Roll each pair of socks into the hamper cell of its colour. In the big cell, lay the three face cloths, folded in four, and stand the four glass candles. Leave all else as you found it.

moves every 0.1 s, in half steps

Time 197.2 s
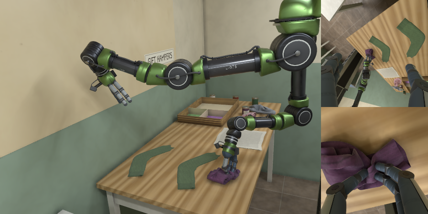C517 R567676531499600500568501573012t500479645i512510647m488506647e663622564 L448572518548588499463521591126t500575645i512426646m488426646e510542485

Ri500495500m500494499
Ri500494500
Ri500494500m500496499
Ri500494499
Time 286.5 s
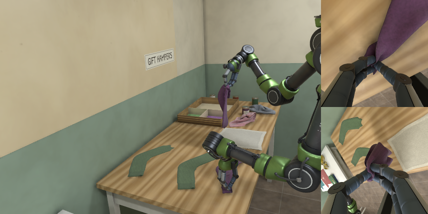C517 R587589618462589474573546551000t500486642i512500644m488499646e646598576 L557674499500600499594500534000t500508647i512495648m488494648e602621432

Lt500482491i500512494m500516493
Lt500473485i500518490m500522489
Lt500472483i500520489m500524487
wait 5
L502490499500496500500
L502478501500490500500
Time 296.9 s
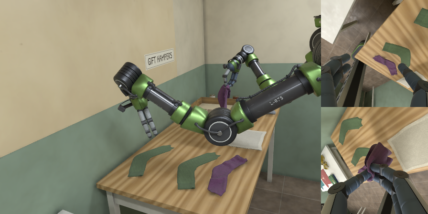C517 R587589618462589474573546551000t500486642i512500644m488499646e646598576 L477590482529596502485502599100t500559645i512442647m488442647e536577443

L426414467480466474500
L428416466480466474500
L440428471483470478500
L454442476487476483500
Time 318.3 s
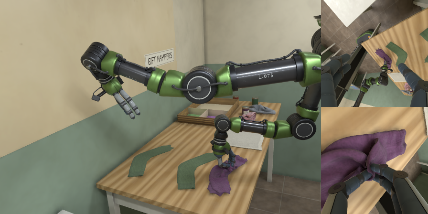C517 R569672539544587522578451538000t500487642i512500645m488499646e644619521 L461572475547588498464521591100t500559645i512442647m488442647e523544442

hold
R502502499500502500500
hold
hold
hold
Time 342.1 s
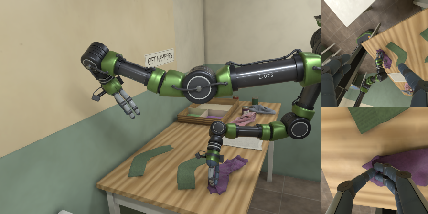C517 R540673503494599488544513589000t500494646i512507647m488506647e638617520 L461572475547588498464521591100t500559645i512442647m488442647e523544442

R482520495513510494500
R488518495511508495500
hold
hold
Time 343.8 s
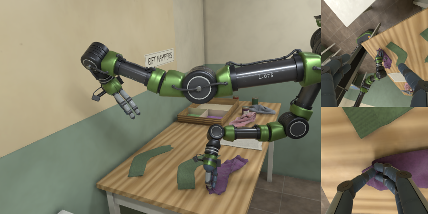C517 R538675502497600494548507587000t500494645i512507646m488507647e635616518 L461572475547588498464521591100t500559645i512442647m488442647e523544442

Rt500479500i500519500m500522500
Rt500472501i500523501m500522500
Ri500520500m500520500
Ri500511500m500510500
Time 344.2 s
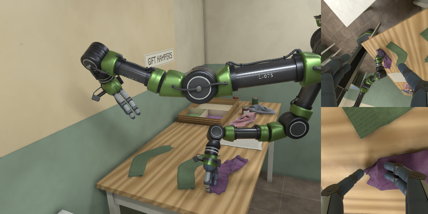C517 R538675502497600494548507587045t500468646i512530647m488530647e635616518 L461572475547588498464521591100t500559645i512442647m488442647e523544442

hold
Rt500499500
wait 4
R500498500498500501500
R499498498496500501500
R499498496495500504500
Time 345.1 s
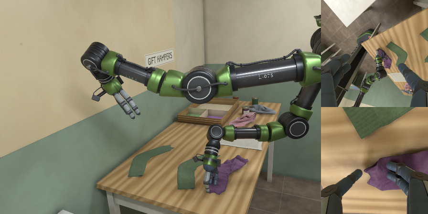C517 R537675502496600493548508587050t500466646i512533647m488532647e635616518 L461572475547588498464521591100t500559645i512442647m488442647e523544442

R498496494493500504500
R500496494493500504500
R500496494493500504500
R500496494493500504500
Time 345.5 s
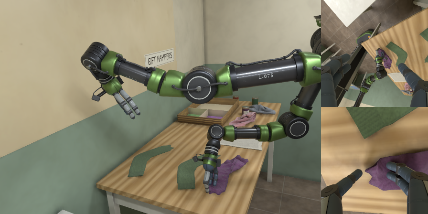C517 R537675501494599490548512587050t500466646i512533647m488533647e635616519 L461572475547588498464521591100t500559645i512442647m488442647e523544442

R498496494493500504500
R498496494493500504500
R498496494493500504500
R498496494493500504500
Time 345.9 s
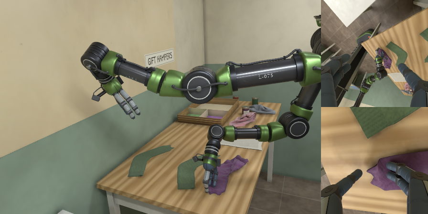C517 R536675500492599486548516586050t500466646i512533647m488533647e636616519 L461572475547588498464521591100t500559645i512442647m488442647e523544442

R498496494493500504500
R500496494493500504500
R500496494493500504500
R500496494493500504500
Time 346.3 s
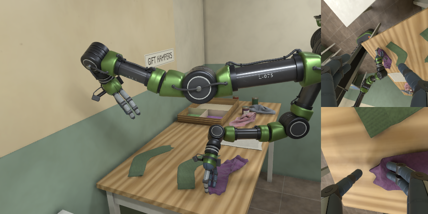C517 R536674499490598482547520586050t500466646i512533647m488533647e636617519 L461572475547588498464521591100t500559645i512442647m488442647e523544442

R498494494493500504500
hold
hold
hold
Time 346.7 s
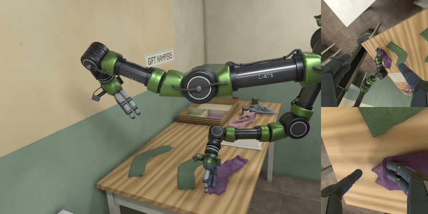C517 R535674498489597479547524585050t500466646i512533647m488533647e636617519 L461572475547588498464521591100t500559645i512442647m488442647e523544442

hold
R505492503504498499500
R509484504509496495500
R516474504517490493500
R520468505522488490500
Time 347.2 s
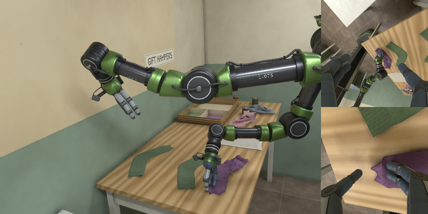C517 R536672498491598483545520587050t500466646i512533647m488533647e636617519 L461572475547588498464521591100t500559645i512442647m488442647e523544442

R530470504526484489500
R536474502526484489500
R538482502522486490500
R534488501517488493500
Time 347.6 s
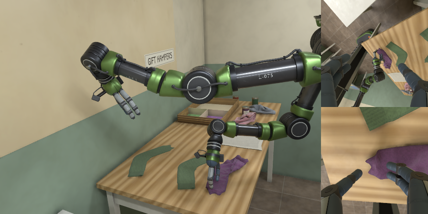C517 R541668499498600496539505592050t500466646i512533647m488533647e636617517 L461572475547588498464521591100t500559645i512442647m488442647e523544442

hold
R513496501
hold
hold
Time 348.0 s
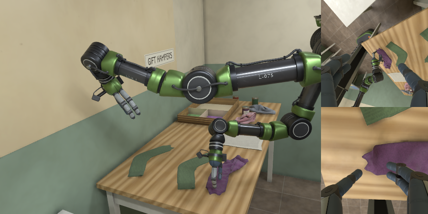C517 R543667499500600500536500593050t500466646i512533647m488533647e637617517 L461572475547588498464521591100t500559645i512442647m488442647e523544442

hold
R502504499502500499500
R501512498504500499500
R498522494507498496500
R496532493511498495500
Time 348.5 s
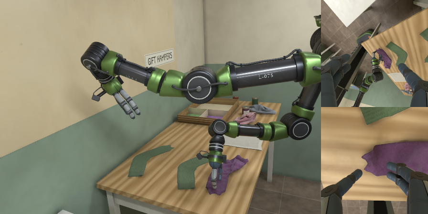C517 R543669499501600502535498593050t500466646i512533647m488533647e636617517 L461572475547588498464521591100t500559645i512442647m488442647e523544442

R495536491511498495500
R495538491513498496500
R495532491512498497500
R496526493
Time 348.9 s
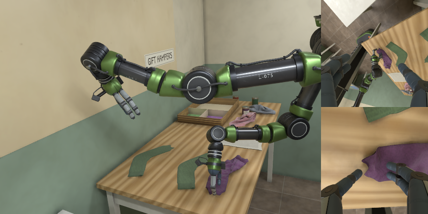C517 R542675497503600509534491594050t500466646i512533647m488533647e633615515 L461572475547588498464521591100t500559645i512442647m488442647e523544442

hold
R502508499502500499500
hold
hold
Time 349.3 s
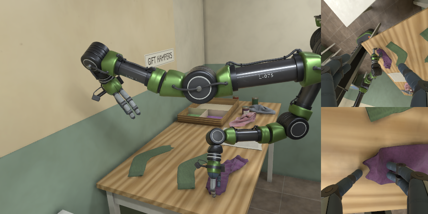C517 R542677497504599510534489593049t500466645i512533647m488533647e632615515 L462572475547588498464521591100t500559645i512442647m488442647e523544442

hold
R505502503502500499500t500505500i500495500m500495500
R506502507504500499500
R507502509i500495500m500495500
R507502509506500498500t500505500i500495500m500495500
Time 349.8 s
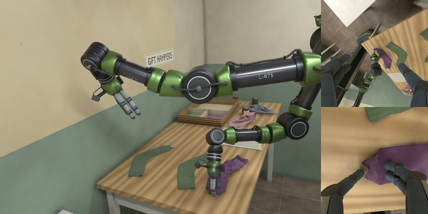C517 R542677498504599511534488593041t500470645i512528647m488528647e632615515 L461572475547588498464521591100t500559645i512442647m488442647e523544442

R507502510506500498500t500505500i500495500m500495500
R507502510506500498500t500505500i500495500m500495500
R507502510506500498500t500505500i500495500m500495500
R507502509508500498500t500505500i500495500m500495500
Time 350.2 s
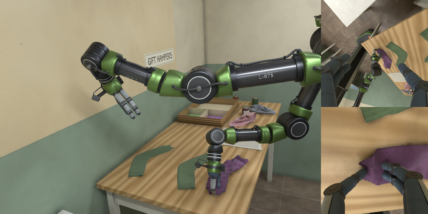C517 R542677499505599514534485593030t500475645i512522647m488522647e632615515 L461572475547588498464521591100t500559645i512442647m488442647e523544442

R507502509507500496500t500504500i500495500m500495500
R507502509509500495500t500504500i500495500m500495500
R507502509509500495500t500504500i500495500m500495500
R507502509512500497500t500504501i500495500m500495500
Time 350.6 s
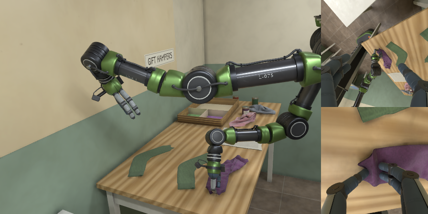C517 R543677500507598518533480592019t500481645i512517647m488516647e631615514 L461572475547588498464521591100t500559645i512442647m488442647e523544442

R507502509513500496500t500504501i500495500m500495500
R507502509515500496500t500504501i500495500m500494500
Rt500505500i500495500m500494500
Rt500505500i500495500m500494500
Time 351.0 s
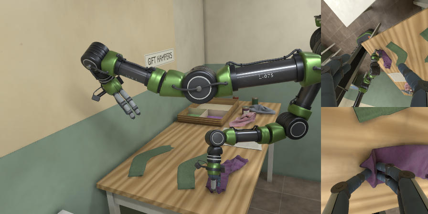C517 R543677501509596525533474591007t500486645i512511647m488510647e630614513 L461572475547588498464521591100t500559645i512442647m488442647e523544442

Rt500505500i500494500m500494500
Rt500504500i500494499m500494499
Rt500505500i500494499m500493499
Rt500503500i500493499m500493499
R505502503t500501499m500493499
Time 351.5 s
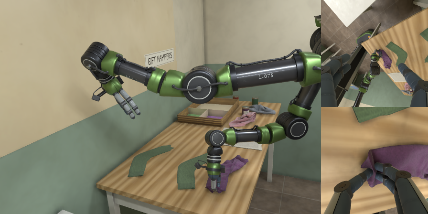C517 R543677501509596526533473590001t500489646i512508648m488507648e630614513 L462572475547588498464521591100t500559645i512442647m488442647e523544442

Ri500492499m500497498
Rt500509496i500493496m500492496
Rt500518492i500487493m500485493
R505498503494500502500t500526486i500481489m500479489
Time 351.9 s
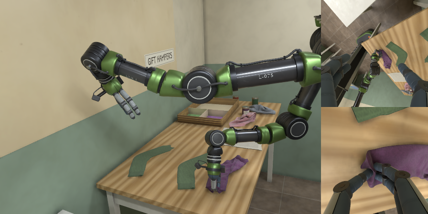C517 R543677501509596526533473590000t500489645i512506647m488506648e630614513 L461572475547588498464521591100t500559645i512442647m488442647e523544442

R505494503485500504500t500526486i500480489m500478489
R506486507474500509500
R505480509464500512500
R505474511458500514500
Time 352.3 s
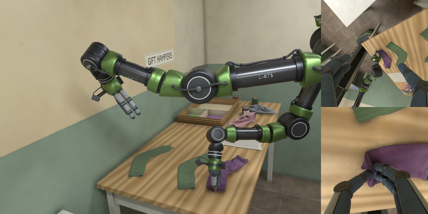C517 R544675502504599512534488593000t500490645i512505647m488505647e633616515 L461572475547588498464521591100t500559645i512442647m488442647e523544442

R505474511456500514500
R505472511455500517500
R505474511455502517500
R506478513455502517500
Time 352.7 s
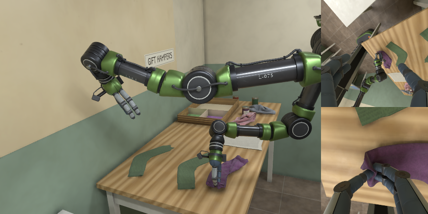C517 R544671503495599487534514593000t500490645i512505647m488505647e638617519 L461572475547588498464521591100t500559645i512442647m488442647e523544442

R509484516455502517500
R510488520455502517500
R510492522455502517500
R510494522455500517500
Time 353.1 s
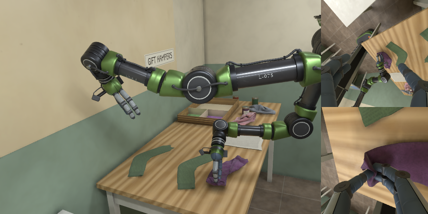C517 R545669505487592463532539586000t500490645i512505646m488505647e643619522 L461572475547588498464521591100t500559645i512442647m488442647e523544442

R510494520455500517500
R510494520455500517500
R508496523459502516500
R509500524472502510500
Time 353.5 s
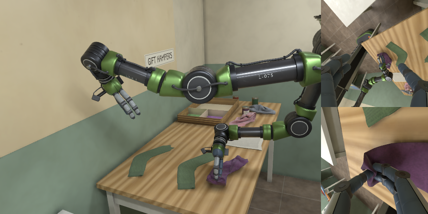C517 R546668508479579443528561574000t500490645i512505646m488504647e644619525 L461572475547588498464521591100t500559645i512442647m488442647e523544442

R511508526487504506500
R512514528502502499500
R514520527512502497500
R510518522521502492500
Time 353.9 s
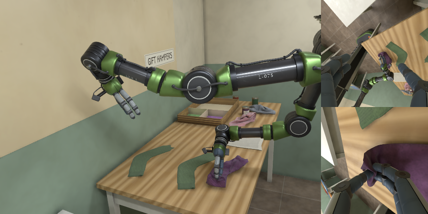C517 R547671512478579443529561574000t500490645i512505646m488504647e644619526 L461572475547588498464521591100t500559645i512442647m488442647e523544442

R508514514528502488500
R504510507536502486500
R503506503541500484500
R502506499543500484500
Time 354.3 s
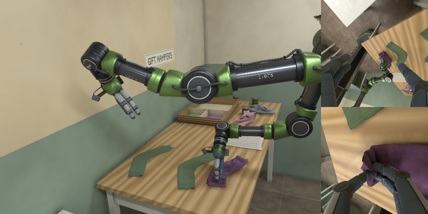C517 R548673514484590460533543584000t500490645i512505646m488505647e645619525 L461572475547588498464521591100t500559645i512442647m488442647e523544442

R502504499545500483500
R502506499545500483500
R502504499543500484500
R502504499537502485500
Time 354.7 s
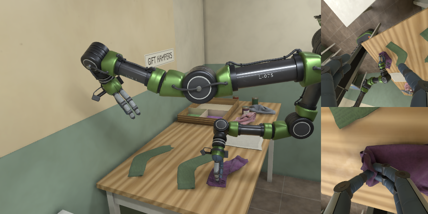C517 R548674514494598483536519591000t500491645i512505646m488505648e644619523 L461572475547588498464521591100t500559645i512442647m488442647e523544442

R502502499530502489500
hold
R502500501510500497500
R502500501
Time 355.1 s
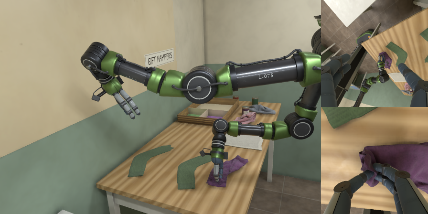C517 R548674514497600493537508593000t500491645i512505646m488505648e642619521 L461572475547588498464521591100t500559645i512442647m488442647e523544442

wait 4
Rt500521489i500485492m500483490
Rt500506496i500499497m500497496
Rt500489500i500515500m500514499
Rt500483501i500519500m500518499
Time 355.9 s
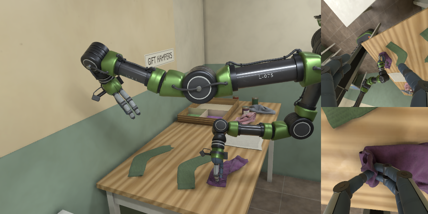C517 R548675514497600493537507593001t500490644i512509646m488508646e642619521 L461572475547588498464521591100t500559645i512442647m488442647e523544442

Rt500481502i500520501m500521500
Rt500489501i500511501m500512501
Rt500496500i500504500m500505500
hold
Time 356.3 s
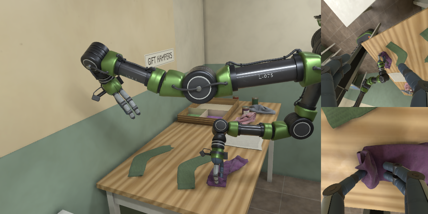C517 R548675514497600493537507593036t500473646i512526646m488526646e642619521 L461572475547588498464521591100t500559645i512442647m488442647e523544442

Rt500501500
hold
R502498501504500499500
R503498503510500497500
R503496503517500493500
R504496505521500492500
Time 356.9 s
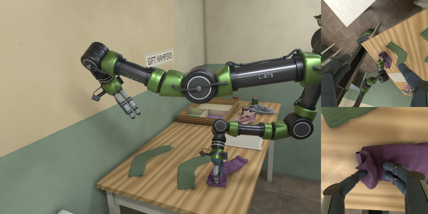C517 R548674515500600499537501593035t500473646i512526646m488526646e642618521 L461572475547588498464521591100t500559645i512442647m488442647e523544442

R504496505523500492500
R506498507521500492500
R506498507517500493500
R506498507515500494500
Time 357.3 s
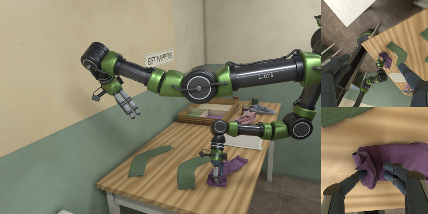C517 R549674516504599510537490592035t500473646i512526646m488526646e640618520 L461572475547588498464521591100t500559645i512442647m488442647e523544442

R504496505519500493500
R502494501526500491500
R501492498534500488500
R501492498537500485500
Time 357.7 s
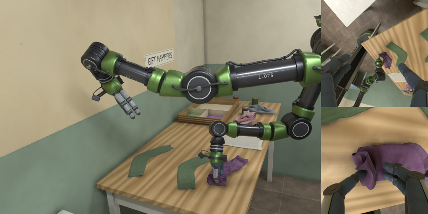C517 R549674517510597524536474590035t500473646i512526646m488526646e638617518 L461572475547588498464521591100t500559645i512442647m488442647e523544442

R501490496537500485500
R499490496536500486500
R501492498532500489500
R501492498530500489500
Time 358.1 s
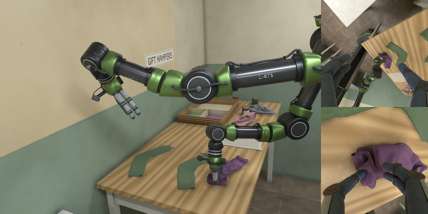C517 R549672517517589542533455583035t500473646i512526646m488526646e633615515 L461572475547588498464521591100t500559645i512442647m488442647e523544442

R502492499524500491500
hold
R502496499508500498500
hold
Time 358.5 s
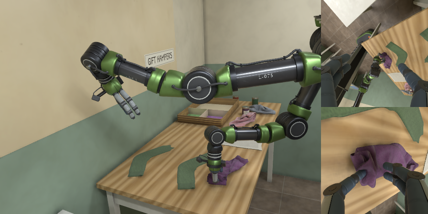C517 R549672517520585550531447578035t500473646i512526646m488526646e630614513 L461572475547588498464521591100t500559645i512442647m488442647e523544442

hold
R502498501
hold
hold
hold
R502500501
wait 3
R502500499t500505500i500495500m500496500
R501502498
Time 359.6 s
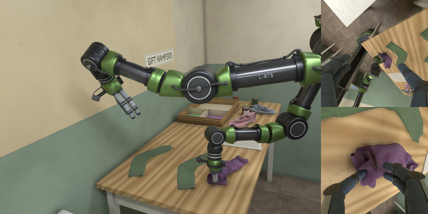C517 R549672517520584550531446578034t500474646i512525646m488525646e630614513 L461572475547588498464521591100t500559645i512442647m488442647e523544442

R501502496t500505500m500496500
R500502494t500505500i500495500m500496500
R500502494502500499500t500505500i500495500m500496500
R498502494t500505500i500495500m500496500
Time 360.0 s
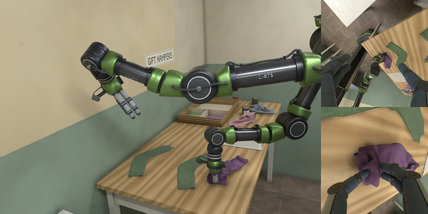C517 R549672516520584550531446578022t500481646i512519646m488520646e629614513 L461572475547588498464521591100t500559645i512442647m488442647e523544442

R498504494t500505500i500495500m500496500
Rt500505500i500495500m500496500
R501502496494500502500t500505500i500495500m500496500
R501500498489500505500i500495500m500496500
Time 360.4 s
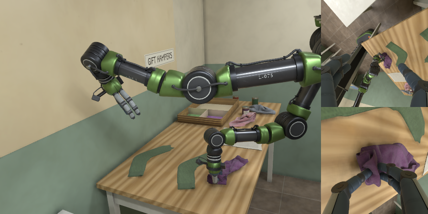C517 R548673515520584550531446578011t500487646i512513647m488516646e629614512 L461572475547588498464521591100t500559645i512442647m488442647e523544442

R502502501483500507500m500496500
R503502503479500508500m500496500
R505502503476500509500t500506498i500497499m500497499
R504502501474500511500t500513495i500491497m500493497
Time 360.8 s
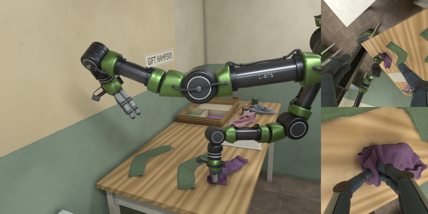C517 R548674515517590541533456583004t500489645i512510646m488511646e631615514 L461572475547588498464521591100t500559645i512442647m488442647e523544442

R503500503472500512500t500514493i500490495m500491496
R503502503470500512500t500508496i500493497m500495498
R503500503466500514500t500505498i500495498m500497499
R503502503463500515500t500503499i500496499m500499500
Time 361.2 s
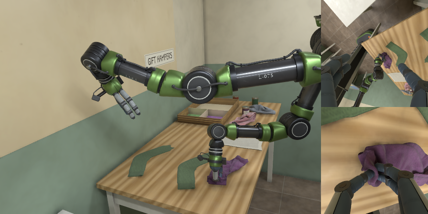C517 R548674515510596526536472589000t500493644i512509646m488510645e636617517 L461572475547588498464521591100t500559645i512442647m488442647e523544442

R505502505459500516500t500503499i500497499
R504502505461500515500t500502499i500498499m500500501
R504502505470500512500t500501500i500499500
Rm500501500
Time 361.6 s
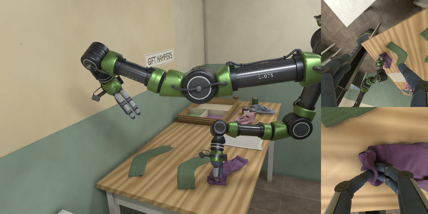C517 R548675515502600506537494593001t500492645i512509646m488511646e640618520 L461572475547588498464521591100t500559645i512442647m488442647e523544442

Rt500501500
Rt500501500i500499500
Rt500501500
Rt500499500
hold
Rm500500501
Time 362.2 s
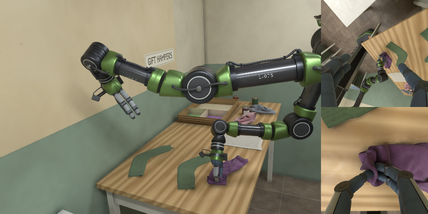C517 R548675515501600503537497593002t500491645i512509646m488512647e641618520 L461572475547588498464521591100t500559645i512442647m488442647e523544442

hold
Rt500501500
R502498499498500501500t500503499m500499499
R502496501494500502500t500510496i500493497m500493497
R502494501487500506500t500517491i500487494m500487494
R503490503479500508500t500522487i500482491m500483492
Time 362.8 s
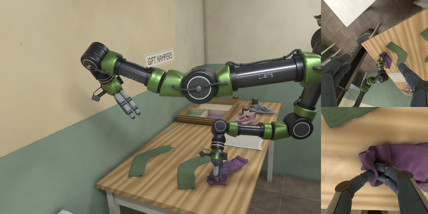C517 R548674515499600499537501593000t500493644i512508646m488509645e641618521 L461572475547588498464521591100t500559645i512442647m488442647e523544442

R504486505472500512500
R508488512472500512500m500485493
R510490520474500509500
R511494526476500509500
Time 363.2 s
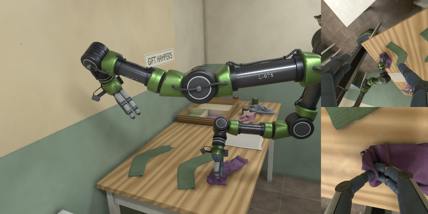C517 R549673516494599484536517592000t500494644i512508646m488509645e644619522 L461572475547588498464521591100t500559645i512442647m488442647e523544442

R511496526479500508500
R510500522491500505500
R509504516506500498500
R507508509519500493500
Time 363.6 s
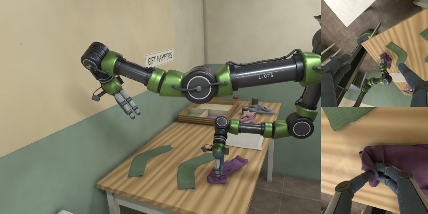C517 R550673520492598480536521591000t500494644i512508646m488509645e645619524 L461572475547588498464521591100t500559645i512442647m488442647e523544442

R505510505528500488500
R502508501528500490500
R502506501524500491500
hold
